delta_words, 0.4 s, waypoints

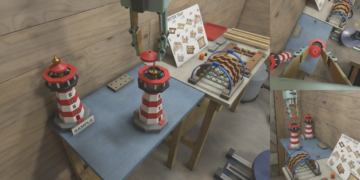R 48 303 567, 10 97 23, 90 1 -44, 60. Camera 664, 0 64 77, 100 0 0

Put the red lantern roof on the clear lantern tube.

R right 21 down 16 away 15 tipright 1 close 23
